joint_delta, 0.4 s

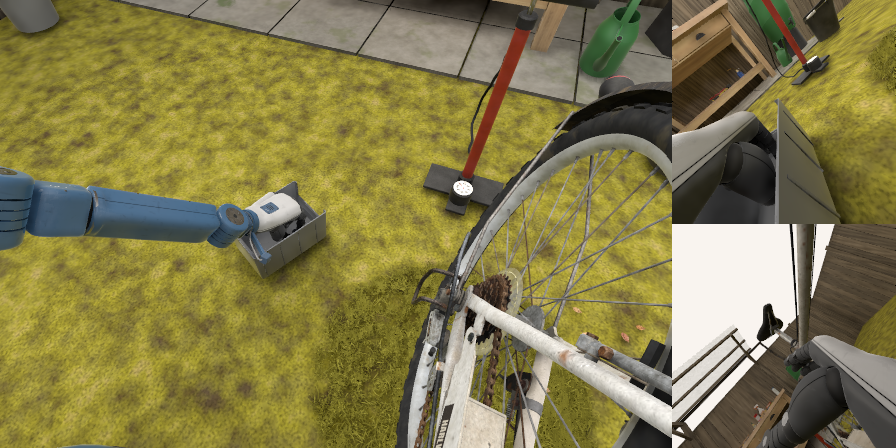R joints -23 36 -10 143 24 5 92, 473 -111 777, 25 93 28, 90 -33 28, 136, tips 21 -16 175, 30 149 177, 6 149 178, -18 150 173, -40 147 146. L joints 15 39 -42 43 140 15 -69, 645 672 28, 18 13 -97, -88 -43 -22, 3, tips 23 -52 176, 22 -88 179, 9 -64 89, -14 -61 79, -32 -59 72. Torso joints 17. Camera 544 34 976, 20 54 -82, 93 -37 -2

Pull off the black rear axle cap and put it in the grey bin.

R501500500501500498500500t500500500i500500500m500500500r500500500 L497493512494476499510503t500504501i500498500m500500500r499499500l501500500
